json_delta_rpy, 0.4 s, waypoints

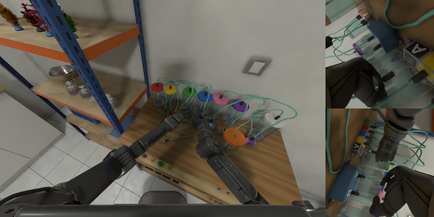R 466 -252 152, 49 -72 -49, 85 51 12, 16, tips 14 20 91, 14 59 92, 5 36 62, -8 34 56, -18 33 50. L 612 -162 117, 97 -14 -20, 15 99 5, 0, tips 15 -30 90, 16 -44 92, 5 -38 53, -9 -36 47, -18 -35 43. Base. Head 0 49. Camera 131 -2 672, 66 0 -75, 0 -100 0

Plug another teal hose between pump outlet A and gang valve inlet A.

{"right": {"position": {"x": 0.5, "y": -0.2, "z": -0.2}, "grip": 0.20, "thumb": {"thumb_x": 0.1, "thumb_y": -0.7, "thumb_z": -0.3}, "index": {"index_x": -0.5, "index_y": 1.3, "index_z": 0.0}, "middle": {"middle_x": 0.0, "middle_y": 0.0, "middle_z": 0.1}, "ring": {"ring_x": 0.3, "ring_y": 0.1, "ring_z": 0.2}, "little": {"little_x": 0.2, "little_y": 0.0, "little_z": 0.1}}, "left": {"position": {"x": -0.5, "y": -1.1, "z": -4.2}, "thumb": {"thumb_x": 3.9, "thumb_y": -24.0, "thumb_z": -18.0}, "index": {"index_x": 5.8, "index_y": 22.9, "index_z": -21.2}, "middle": {"middle_x": 0.0, "middle_y": 0.3, "middle_z": 0.0}, "ring": {"ring_x": -0.2, "ring_y": -0.2, "ring_z": -0.4}, "little": {"little_x": 0.6, "little_y": 0.9, "little_z": 0.0}}, "base": {"forward": 0.0, "left": -0.3, "turn_left": -0.1}, "head": {"pan": 0.1, "tilt": 0.0}}
